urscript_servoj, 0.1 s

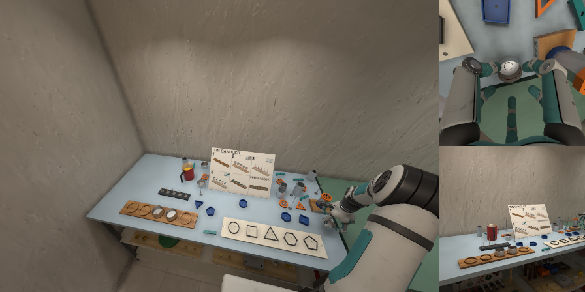R joints 34 40 101 0 30 32, 541 -325 919, 13 -9 -99, 40 -91 13, 69, tips 0 -43 146, 41 -13 147, 25 34 147, -25 35 147, -41 -13 146. Torso joints 748. Base. Camera 28 202 1710, 79 16 -59, 19 -98 0
servoj([0.5962, 0.6996, 1.7666, 0.0044, 0.5179, 0.5545])
rq_move(143)
set_thumb([0.000, -0.043, 0.146])
set_index([0.041, -0.013, 0.147])
set_middle([0.025, 0.034, 0.147])
set_ring([-0.025, 0.035, 0.147])
set_little([-0.041, -0.013, 0.146])
set_torso([0.748])
set_base([0.000, 0.000, 0.0000])

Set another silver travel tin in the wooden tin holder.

servoj([0.5921, 0.7262, 1.7644, 0.0034, 0.4940, 0.5596])
set_thumb([0.000, -0.043, 0.147])
set_index([0.040, -0.013, 0.147])
set_middle([0.025, 0.034, 0.146])
set_ring([-0.025, 0.034, 0.147])
set_little([-0.041, -0.013, 0.147])
